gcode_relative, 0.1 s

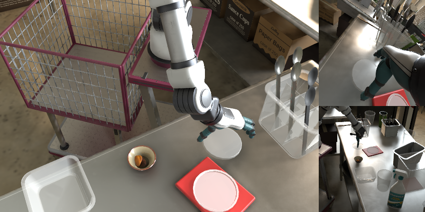R 522 -451 38, 2 1 -100, 87 50 2, 96, tips 14 -24 116, 21 116 119, 4 119 118, -13 119 114. Camera 491 -1004 775, -18 62 -76, 96 28 0

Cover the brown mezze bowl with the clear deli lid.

G91 G1 X0.3 Y0.1 Z-1.0
